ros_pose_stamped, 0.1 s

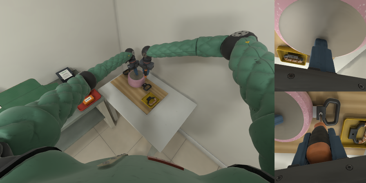R 857 -10 954, 0 0 -100, -43 -91 0, 29. L 927 75 865, -28 -32 -90, 76 -65 0, 0. Base. Head 5 53. Camera 140 6 1662, 58 5 -81, 8 -100 0
right_pose: {position: {x: 0.8566, y: -0.0100, z: 0.9544}, orientation: {x: -0.976, y: 0.218, z: 0.002, w: 0.000}}
right_gripper: {position: 0.0288}
left_pose: {position: {x: 0.9269, y: 0.0754, z: 0.8650}, orientation: {x: 0.885, y: 0.410, z: -0.199, w: 0.090}}
left_gripper: {position: 0.0000}
base: {forward: 0.0000, left: 0.0000, turn_left: 0.000}
head: {pan: 0.082, tilt: 0.934}

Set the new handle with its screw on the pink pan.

right_pose: {position: {x: 0.8568, y: -0.0090, z: 0.9546}, orientation: {x: -1.000, y: -0.025, z: -0.002, w: 0.001}}
right_gripper: {position: 0.0000}
left_pose: {position: {x: 0.9267, y: 0.0753, z: 0.8578}, orientation: {x: 0.886, y: 0.409, z: -0.197, w: 0.090}}
head: {pan: 0.080, tilt: 0.932}
